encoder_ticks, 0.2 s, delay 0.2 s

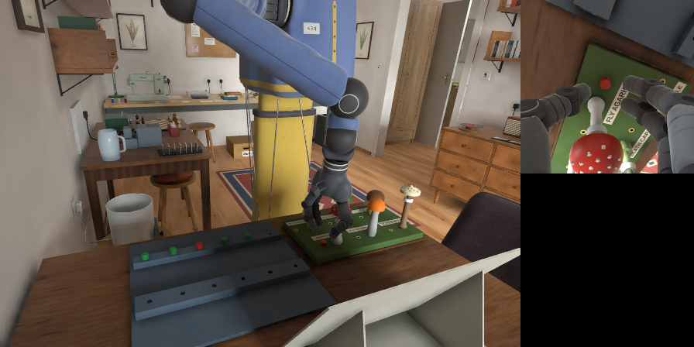R joints 86 41 -117 101 -64 -2 -51, 678 -264 846, -12 3 -99, -94 -32 10, 38, tips 0 -32 177, 15 28 178, -15 29 178. Torso joints 855. Base. Camera 1310 -721 1293, -86 35 -36, 37 93 3
3028,2520,716,3192,1323,2026,1472,38,0,-32,177,15,28,178,-15,29,178,855,0,0,2048

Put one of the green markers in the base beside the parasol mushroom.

3058,2590,718,3252,1301,2025,1504,36,0,-30,176,15,29,178,-15,29,178,855,0,0,2048
